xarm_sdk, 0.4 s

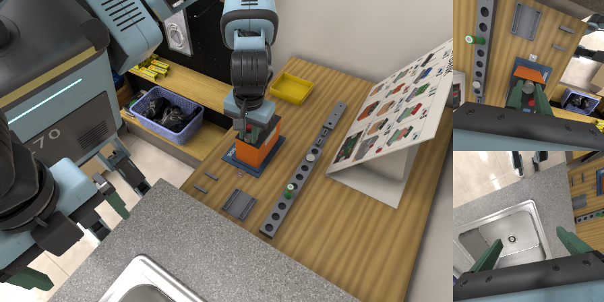R 461 -101 329, 0 0 -100, 0 100 0, 110. L 415 311 126, 0 0 -100, -98 -20 0, 23. Base. Camera 701 -58 692, -42 42 -80, 76 65 -6
right.set_servo_cartesian([460.6, -101.0, 328.9, 179.9, 0.1, 179.9])
right.set_gripper_position(850)
left.set_servo_cartesian([415.3, 310.5, 126.3, -180.0, -0.3, -78.5])
left.set_gripper_position(177)
base.move(0.0, 0.0, 0.0)

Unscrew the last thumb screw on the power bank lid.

right.set_servo_cartesian([461.0, -100.7, 328.3, 179.9, 0.1, 179.9])
left.set_servo_cartesian([415.1, 311.0, 125.0, -180.0, -0.3, -89.7])
left.set_gripper_position(255)
